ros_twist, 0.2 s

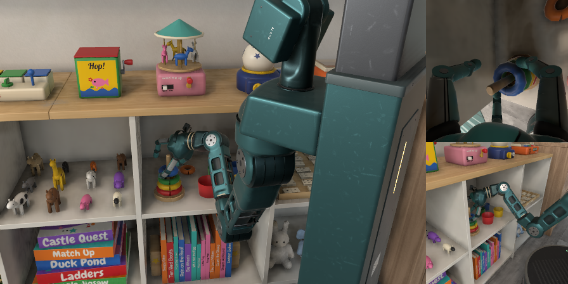R 579 -223 545, 64 7 -77, -76 -8 -64, 75, tips 0 -41 151, 42 24 152, -42 24 152. Camera -266 679 1208, 52 -74 -42, -81 -59 2

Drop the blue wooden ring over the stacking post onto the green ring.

twist: {linear: {x: -0.001, y: -0.001, z: -0.019}, angular: {x: 0.02, y: 0.02, z: 0.00}}
gripper: {position: 0.097}
thumb: {thumb_x: 0.000, thumb_y: -0.036, thumb_z: 0.001}
index: {index_x: 0.048, index_y: 0.027, index_z: 0.000}
middle: {middle_x: -0.044, middle_y: 0.027, middle_z: -0.004}
